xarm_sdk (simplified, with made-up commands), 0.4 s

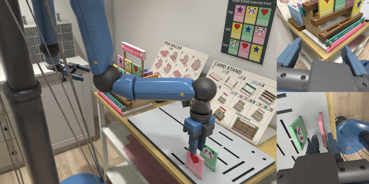R 290 -521 132, 0 0 -100, -100 10 0, 22. L 304 376 119, 65 -71 -25, -76 -62 -19, 94. Base. Camera -253 -914 666, 54 72 -44, 80 -61 -1
right.set_servo_cartesian([290.2, -521.0, 132.1, 179.7, -0.1, -95.7])
right.set_gripper_position(199)
left.set_servo_cartesian([304.2, 376.3, 119.0, -143.3, -71.5, -85.8])
left.set_gripper_position(850)
base.move(0.0, 0.0, 0.0)

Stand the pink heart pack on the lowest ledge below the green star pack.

right.set_servo_cartesian([290.4, -521.0, 122.6, 179.7, -0.2, -95.7])
left.set_servo_cartesian([304.2, 376.0, 119.1, -143.3, -71.5, -85.8])
